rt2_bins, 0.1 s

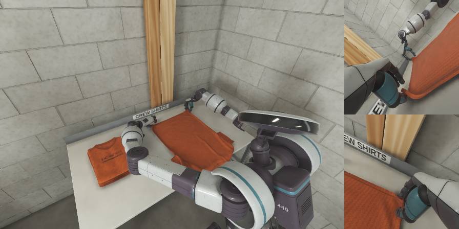R 988 -301 42, -12 14 -98, 99 0 -12, 29, tips 22 33 153, 30 83 155, 5 82 154. L 984 116 45, 39 -48 -78, -11 82 -56, 29, tips 21 -33 153, 30 -82 154, 6 -83 155. Base. Camera -25 571 1004, 66 -44 -61, -54 -84 2

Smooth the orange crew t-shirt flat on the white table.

0 129 128 129 128 127 128 194 128 128 128 128 128 128 128 128 128 128 130 128 128 128 128 193 128 128 128 128 128 128 128 128 128 128 128 128
